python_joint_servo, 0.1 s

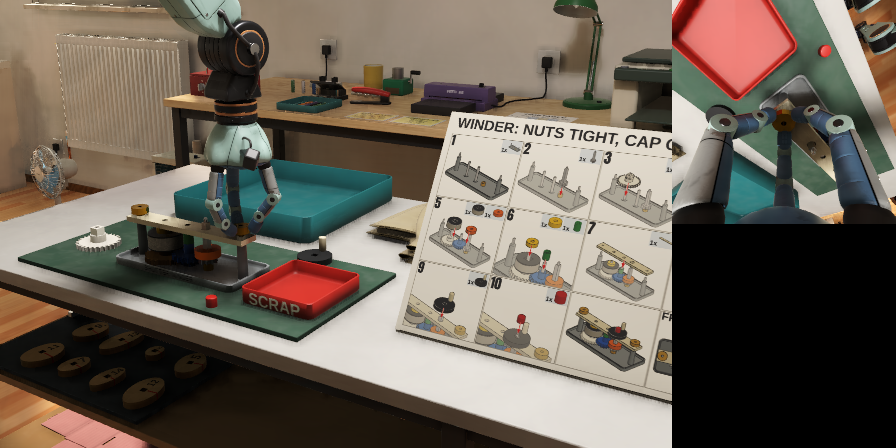R joints 12 34 99 3 40 -125, 489 -106 100, -1 0 -100, -36 93 1, 21, tips 0 -19 146, 16 9 147, -16 10 146. Torso joints 276. Base. Camera -369 -826 460, 80 52 -31, 54 -84 -1
arm.servo_j([0.206, 0.600, 1.722, 0.046, 0.695, -2.180])
arm.gripper.move(0.021)
arm.move_thumb(0.000, -0.019, 0.146)
arm.move_index(0.016, 0.009, 0.147)
arm.move_middle(-0.016, 0.010, 0.146)
torso.move(0.276)
base.move(0.000, 0.000, 0.000)

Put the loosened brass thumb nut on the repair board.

arm.servo_j([0.210, 0.601, 1.720, 0.056, 0.693, -2.531])
arm.gripper.move(0.006)
arm.move_thumb(0.000, -0.011, 0.142)
arm.move_index(0.003, 0.002, 0.140)
arm.move_middle(-0.005, 0.002, 0.140)
